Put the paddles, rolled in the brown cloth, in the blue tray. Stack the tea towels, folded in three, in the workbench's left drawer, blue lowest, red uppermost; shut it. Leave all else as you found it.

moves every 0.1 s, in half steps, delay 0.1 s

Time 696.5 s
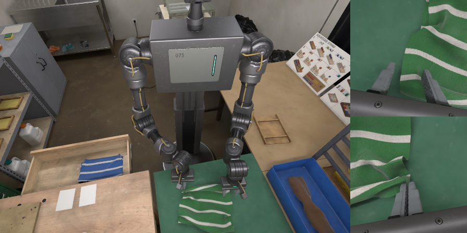C551 R501751333500597476400500498002e450699404 L559746319501598481400500494050e579698403

L503526464
L500524488
L500520498
L500520502498500500492
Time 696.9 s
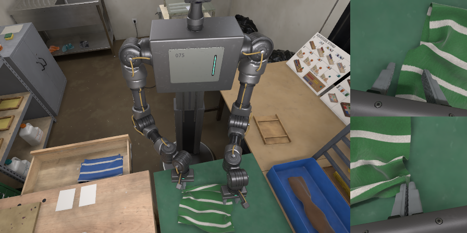C551 R501751333500597476400500498002e450699405 L559751314502598481400500491050e576697399

L496512500
L494506500500498500485
L492500498
L492500500500500500491
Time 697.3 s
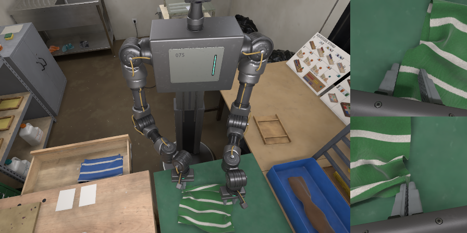C551 R501751333500597476400500498002e450699405 L558753314502598481400500490035e574697400

L492500500
L492500500500500500490
L490500498500500500490
L490500498500500498494
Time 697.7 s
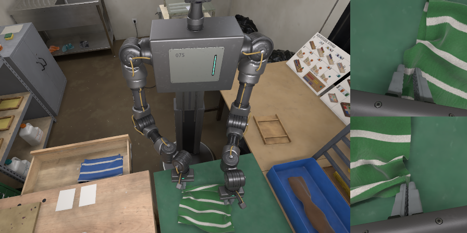C551 R501751333500597476400500498002e450699404 L557753314502598481400500491017e574697399

L490500498
L492500500500500500494
L492502500500500502494
L492502500
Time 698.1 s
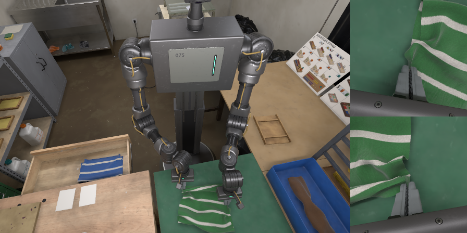C551 R501751333500597476400500498002e450699404 L555753314502598480400500491003e574696398

L494500500
hold
hold
hold
L504496492
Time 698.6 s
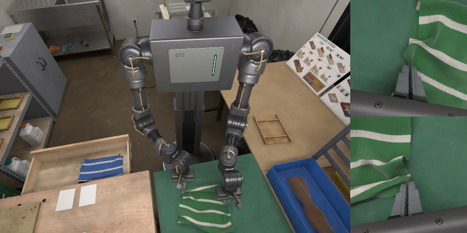C551 R501751333500597476400500498002e450699404 L554753314502598481400500491003e573696398

L506492484
L506490480
L508488478
R500500496 L508492476496500498500
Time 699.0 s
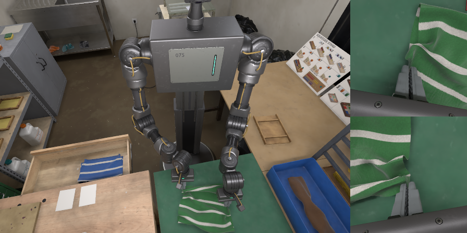C551 R501751333500597476400500498002e450699405 L555752311502598481400500491003e573695395

R500500494 L506498474494500498500
R502500492 L506500474494500500500
R502500492 L506500472492500500500
R500500492 L506500472492500500500
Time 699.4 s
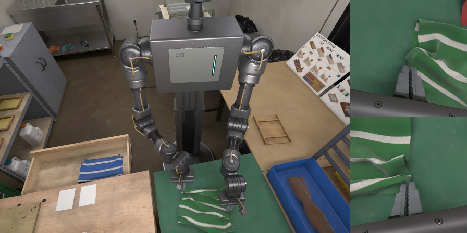C551 R501751332500597476400500498002e451699404 L557751306502597477400500491003e572694393

R500500492 L506498474492500500500
R502500492 L506498474492500500500
R502500494 L506500472492500498500e490492486
R500500494 L506500472494500498500
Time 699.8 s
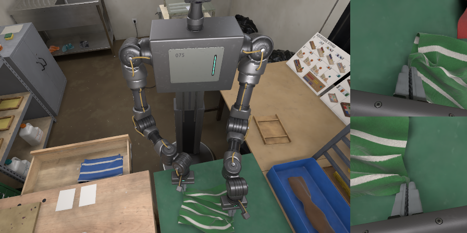C551 R501751330500597476400500498003e451698402 L558751299503596471400500491003e571692390

R500500492 L504500476494500500500
L504500486
hold
hold
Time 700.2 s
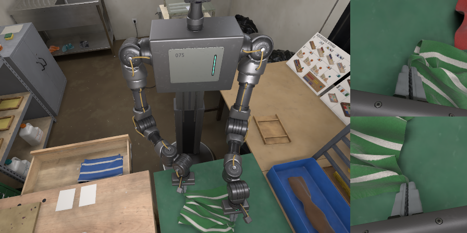C551 R502751329501597476400500498003e452698401 L559751295503595468400500491003e570691388

hold
hold
L500500498
hold
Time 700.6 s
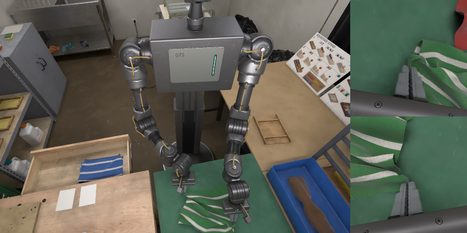C551 R502751329501597476400500498003e452698401 L559751295503595468400500491003e570691388

hold
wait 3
L502500500500500500510
L506500500500500500522
L508498502
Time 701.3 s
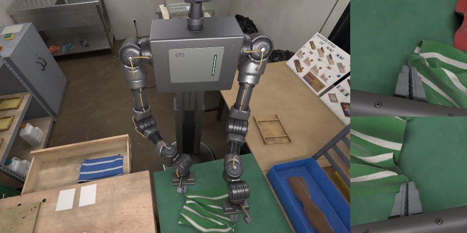C551 R502751329500597476400500498003e452698401 L559751295503595468400500491007e570691388

L506496502500500500511
L504482504
L502468508500500500508
L502462510
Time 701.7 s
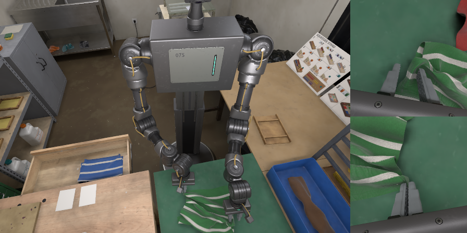C551 R502751329500597476400500498003e452698401 L561748296503595468400500491038e572692389

L502464514
L497480538504496500500
L493500564508494500504
L491506576510494500500
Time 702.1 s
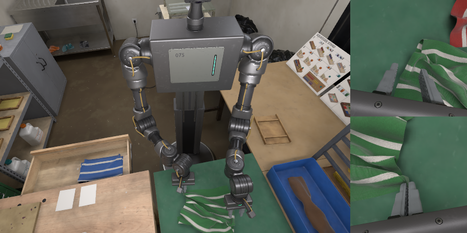C551 R502751329500597476400500498003e452698401 L561742300503595469401500490040e575693391

L493506576510494502500
L491506574510492502500
L491508576510492502504
L493508574510494502500
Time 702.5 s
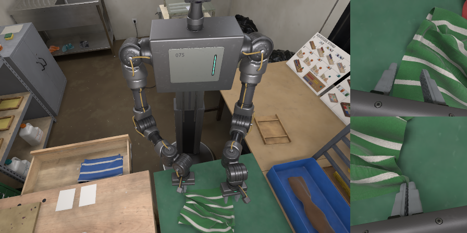C551 R502751329500597476400500498003e452698401 L559743316504597476401500485044e581697401

L491508574510494500500
L491506576510494500500
L493506572510494502500
L495504546
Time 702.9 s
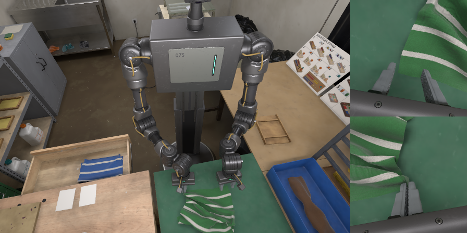C551 R502751329500597476400500498003e452698401 L557745333504598482402500480048e588699408

L498500514502498500503
hold
hold
hold
